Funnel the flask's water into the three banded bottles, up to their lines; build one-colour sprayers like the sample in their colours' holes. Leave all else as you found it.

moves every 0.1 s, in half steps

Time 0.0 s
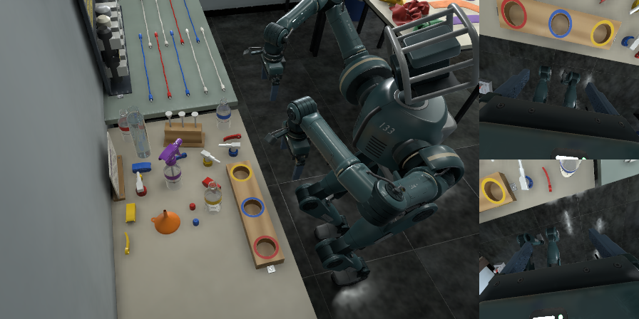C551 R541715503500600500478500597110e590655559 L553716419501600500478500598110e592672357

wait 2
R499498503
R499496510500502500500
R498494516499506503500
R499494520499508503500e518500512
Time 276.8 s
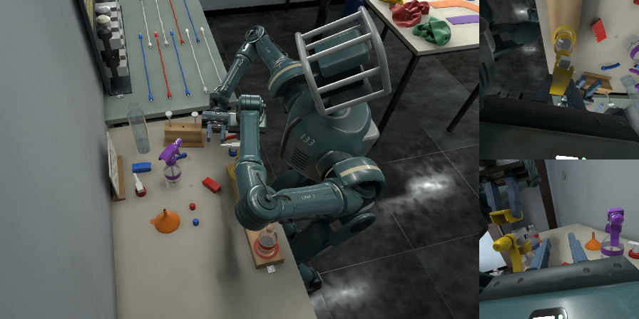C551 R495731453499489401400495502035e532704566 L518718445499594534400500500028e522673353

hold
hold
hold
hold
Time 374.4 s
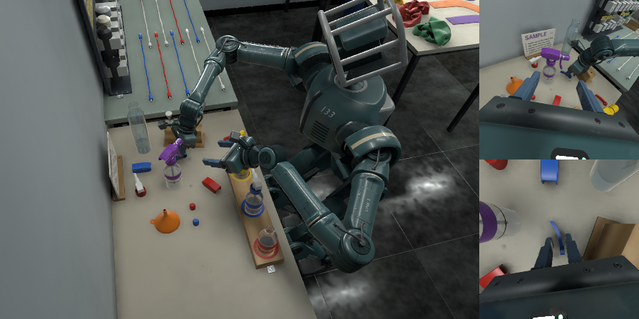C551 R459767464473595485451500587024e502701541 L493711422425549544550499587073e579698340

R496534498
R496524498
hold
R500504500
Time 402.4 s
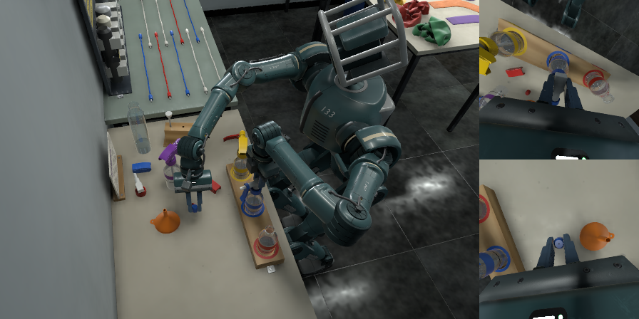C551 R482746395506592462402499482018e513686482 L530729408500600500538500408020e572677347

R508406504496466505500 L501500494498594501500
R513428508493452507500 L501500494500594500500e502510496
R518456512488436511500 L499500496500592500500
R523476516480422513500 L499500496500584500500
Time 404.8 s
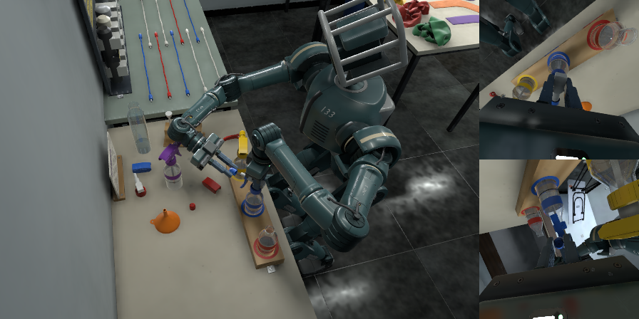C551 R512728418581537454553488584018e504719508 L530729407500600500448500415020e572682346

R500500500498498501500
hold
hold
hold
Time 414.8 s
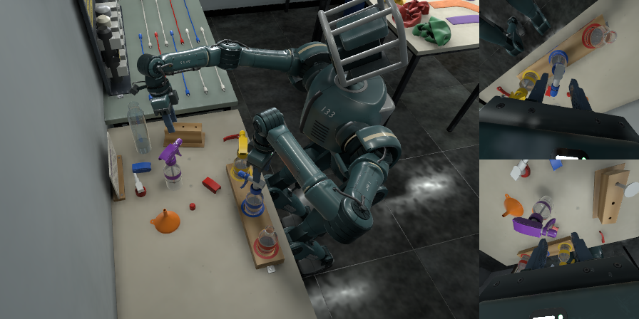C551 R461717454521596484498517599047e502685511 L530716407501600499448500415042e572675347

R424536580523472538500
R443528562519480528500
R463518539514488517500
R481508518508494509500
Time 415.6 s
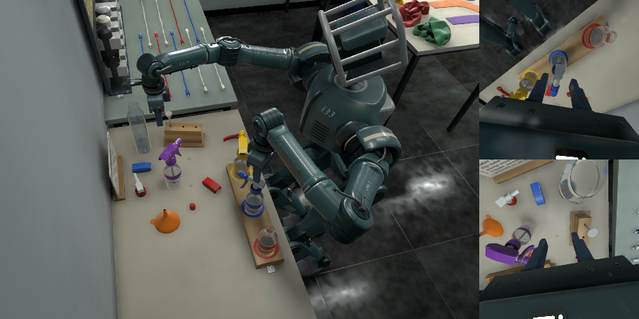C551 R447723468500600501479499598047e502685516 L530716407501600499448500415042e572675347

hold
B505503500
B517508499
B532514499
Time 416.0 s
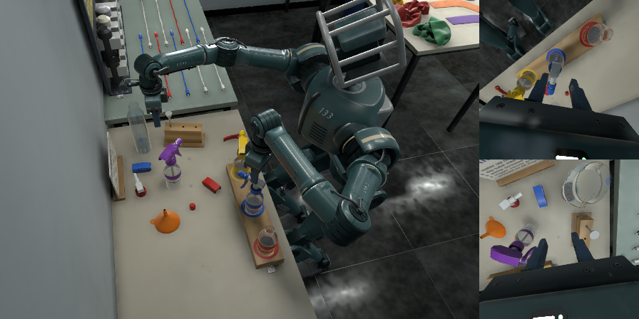C551 R445722466500600500479500598047e499685514 L529716405500600499447500415042e570675345

B544519499
B548521499
B544519498
B533515498
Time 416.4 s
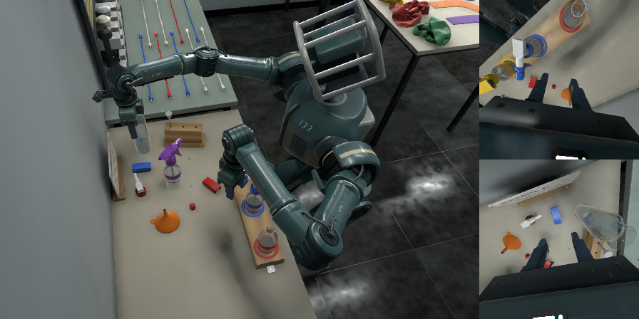C551 R427723452500600501480499598047e483686502 L510716390501600500447500415042e553675332

B519508499
L504498502
hold
hold
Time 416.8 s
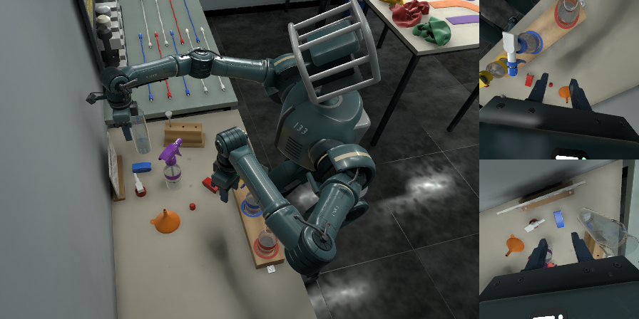C551 R425723451500600501480500598047e479685498 L508716389501600499447500415042e549675329

hold
hold
hold
hold
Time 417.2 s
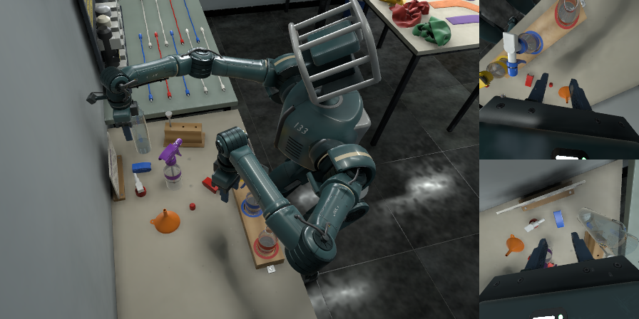C551 R425723450500600501480500598047e480685499 L508716389501600499447500415042e549675329

hold
hold
hold
hold
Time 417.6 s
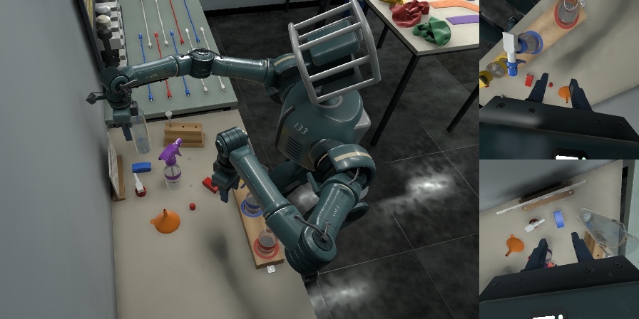C551 R425723450500600501480500598047e479685499 L508716389501600499447500415042e549675329

hold
hold
hold
hold
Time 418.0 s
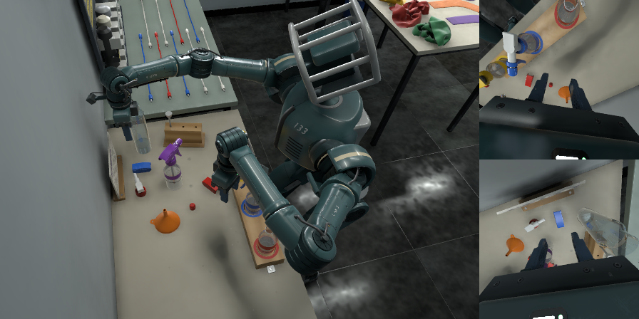C551 R425723450500600501480500598047e479685499 L508716389501600499447500415042e549675329

hold
hold
hold
hold
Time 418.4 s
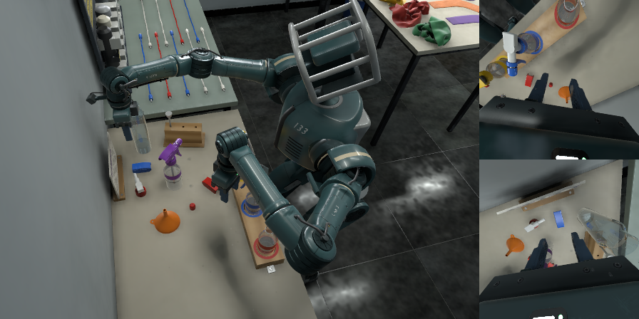C551 R425723450500600501480500598047e479685499 L508716389501600499447500415042e549675329

hold
hold
hold
hold
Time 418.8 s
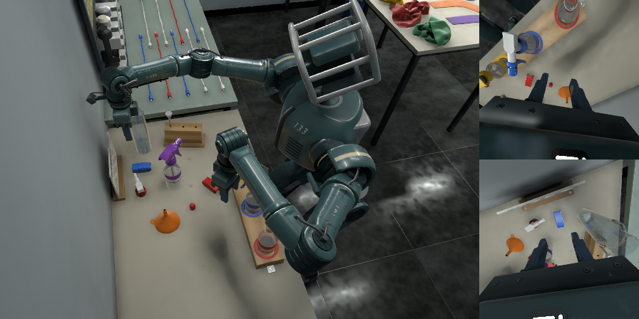C551 R425723450500600501480500598047e479685499 L508716389501600499447500415042e549675329

hold
R500512500
R500530500
R500556500
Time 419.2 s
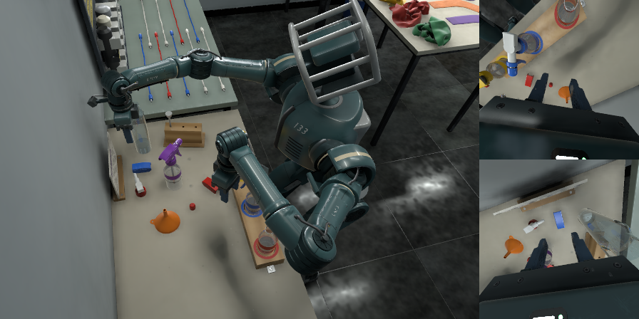C551 R425727450500600500480500598047e479687499 L508716389501600499447500415042e549675329

R499578498
R501596497500498500500
R501604497
R502602499
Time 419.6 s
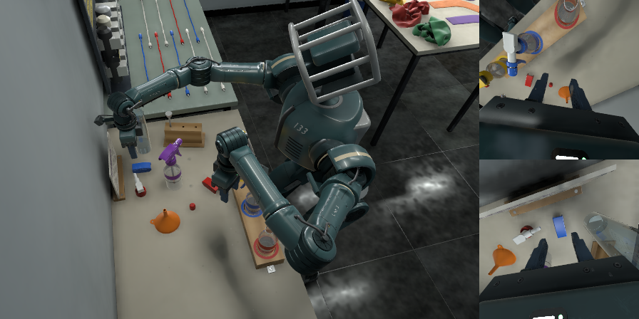C551 R425745450500600501479499598047e478697502 L508716389501600500447500415042e549675329

R501590497
R499564498
R499538498
R500516500
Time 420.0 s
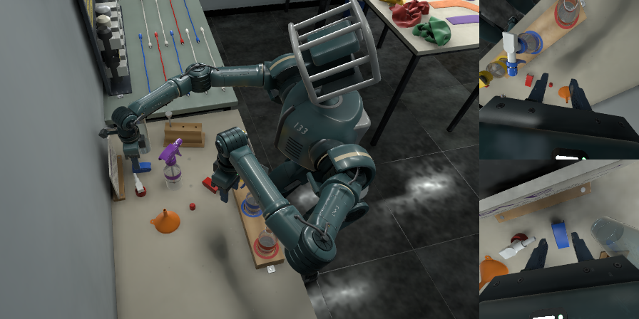C551 R425760449500600500479500598047e478704502 L508716389501600499447500415042e549675329

hold
hold
R500500500
hold
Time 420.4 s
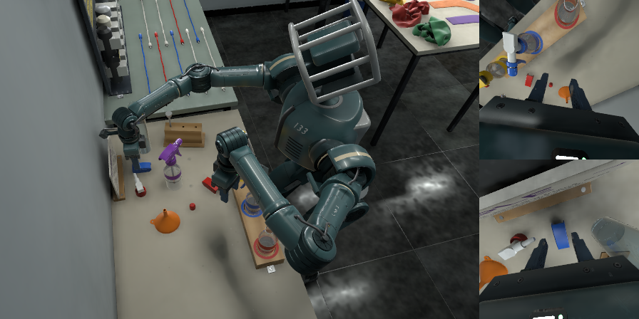C551 R425760449500600500479500598047e478704503 L508716389501600499447500415042e549675329

hold
hold
hold
hold
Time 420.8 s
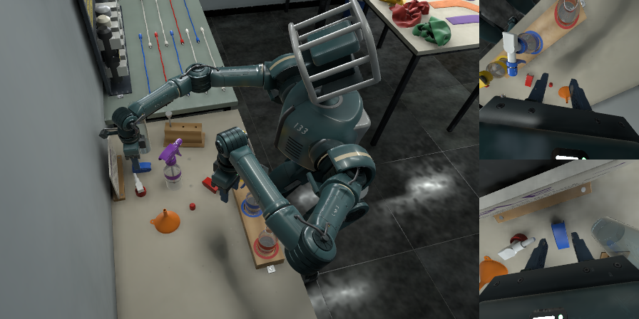C551 R425760449500600500479500598047e478704503 L508716389501600499447500415042e549675329

hold
R501516502
R502534506
R502546506
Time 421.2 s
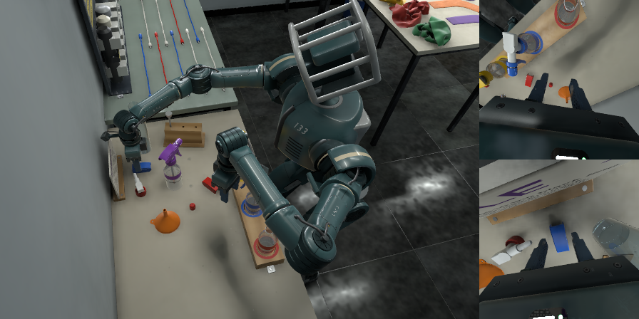C551 R425765450500600500479500598047e478706503 L508716389501600499447500415042e549675329

R499544503498500501500
R500538500
R498524501
R500512500
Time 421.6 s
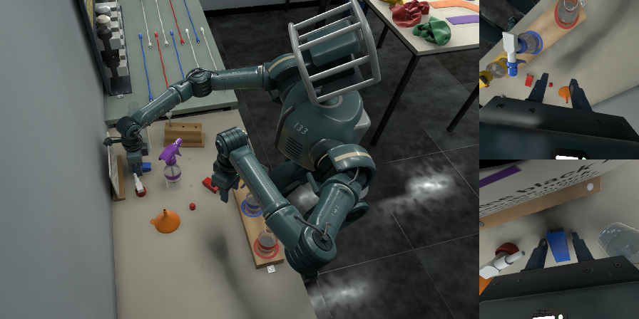C551 R425771450500600500479500598047e479710503 L508716389501600499447500415042e549675329

hold
hold
hold
hold
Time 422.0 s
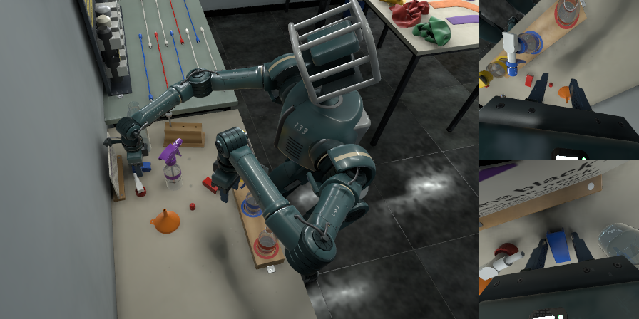C551 R425772450500600500479500598047e479710503 L508716389501600499447500415042e549675329

hold
hold
hold
hold
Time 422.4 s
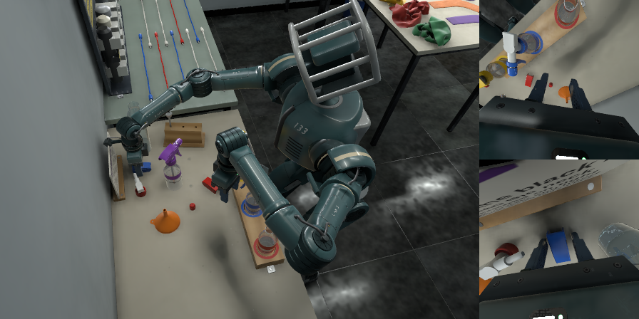C551 R425772450500600500479500598047e479710503 L508716389501600499447500415042e549675329

R500498500500500500460
R501498502500500500460
R500500500500500500460
R500500500500500500466
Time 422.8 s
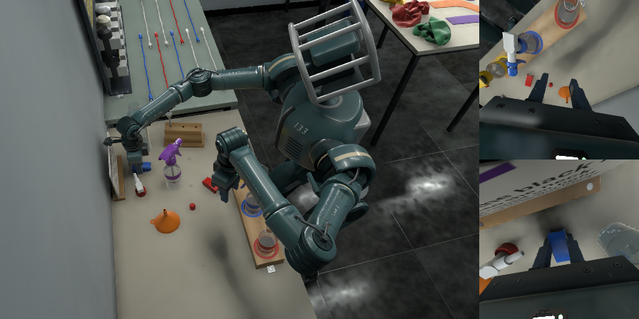C551 R425772450500600500479500598028e479710503 L508716389501600499447500415042e549675329

hold
hold
hold
hold
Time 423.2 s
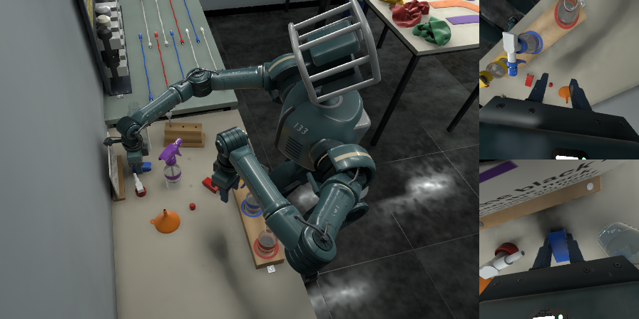C551 R425772450500600500479500598028e479710503 L508716389501600499447500415042e549675329

hold
hold
hold
hold
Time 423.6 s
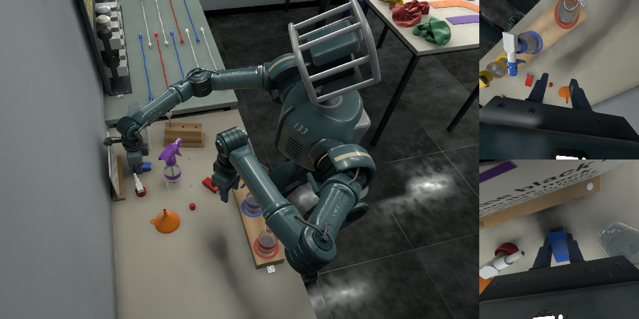C551 R425772450500600500479500598028e479710503 L508716389501600499447500415042e549675329

hold
hold
hold
hold
